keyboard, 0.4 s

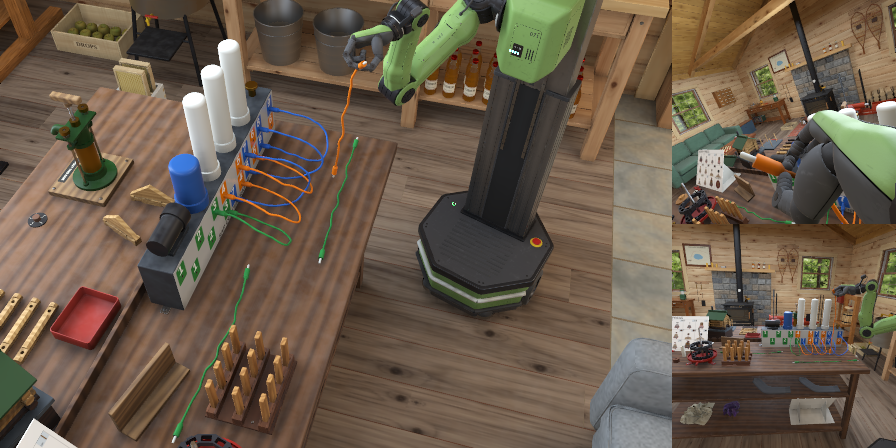R 56 1033 1364, -21 52 -83, -97 -22 11, 0, tips 18 38 105, 19 53 107, 7 45 63, -10 43 56. Base. Camera 2345, 0 76 65, 100 0 0

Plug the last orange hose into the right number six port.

> a4 f22 w14 k5 e3 l2
